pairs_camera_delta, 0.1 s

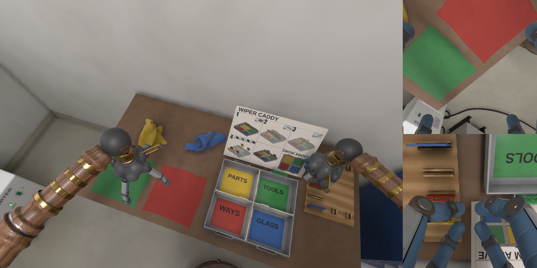R 511 192 984, 2 49 87, -43 -78 44, 29, tips 0 -24 178, 24 0 178, 0 24 179, -24 0 179. L -238 158 838, -1 48 88, 95 27 -14, 195, tips 0 110 179, 110 0 179, 0 -110 179, -110 0 179. Base. Camera 1090, 0 -48 -88

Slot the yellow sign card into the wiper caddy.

R: position x=+43 y=+5 z=+0 rotation rx=-0.2 ry=+0.1 rz=+0.0 grip=-1 thumb thumb_x=+0 thumb_y=+0 thumb_z=+0 index index_x=+0 index_y=+0 index_z=+0 middle middle_x=+0 middle_y=+0 middle_z=+0 ring ring_x=+0 ring_y=+0 ring_z=+0 | L: position x=+0 y=+0 z=+0 | base forward=+0 left=+0 turn_left=+0.0
